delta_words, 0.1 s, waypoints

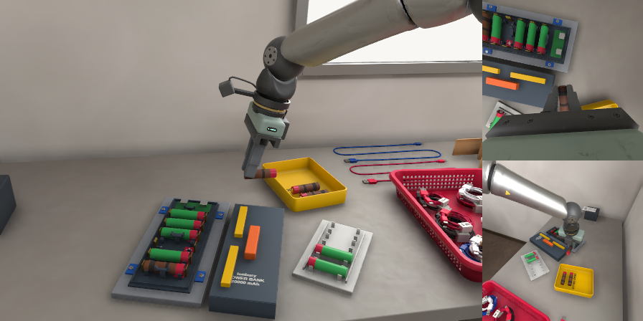R 26 384 761, -25 97 -4, -16 0 99, 16. Camera 1301, 1 43 90, 100 -3 0

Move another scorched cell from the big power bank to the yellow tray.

R right 84 down 13 away 86 ccw 10 close 16
